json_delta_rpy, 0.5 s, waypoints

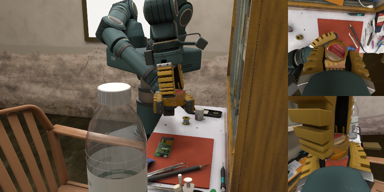R 424 536 129, 57 82 1, 82 -57 0, 53. L 422 527 172, -7 18 -98, 88 47 2, 51. Camera 887 977 365, -60 -73 -31, -77 64 -1

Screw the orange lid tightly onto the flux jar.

{"right": {"position": {"x": 0.3, "y": -0.4, "z": -0.8}, "rotation": {"roll": -0.5, "pitch": 0.3, "yaw": -0.4}, "grip": 0.48}, "left": {"position": {"x": -1.0, "y": -1.7, "z": -2.5}, "rotation": {"roll": 2.1, "pitch": -1.9, "yaw": 3.4}, "grip": 0.52}}
